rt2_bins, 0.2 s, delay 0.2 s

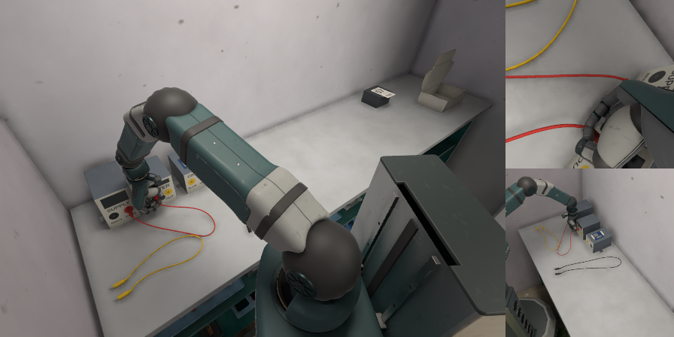R 474 -422 46, -47 -38 -80, 66 45 -60, 0, tips 19 38 105, 19 53 108, 6 43 67. Base. Camera 190 206 758, -4 -75 -66, -100 5 1

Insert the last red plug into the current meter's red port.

0 129 126 127 128 128 128 255 128 128 128 128 128 128 128 129 128 128 128 128
